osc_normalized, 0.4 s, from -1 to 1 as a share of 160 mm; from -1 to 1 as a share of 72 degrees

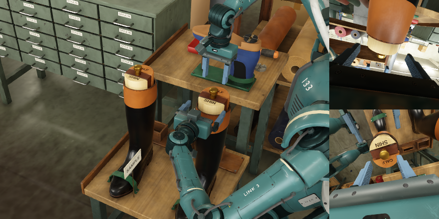R 403 -93 1037, 1 1 -100, 99 -16 1, 60. L 409 -30 945, -6 -99 -9, 100 -6 -1, 110. Base. Camera 100 1016 1801, 31 -72 -62, -92 -40 1

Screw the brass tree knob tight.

[-0.001, 0.002, 0.063, 0.000, 0.000, 0.000, -0.08, 0.012, 0.199, 0.018, 0.000, 0.000, 0.000, -1.00, 0.000, 0.000, 0.000]
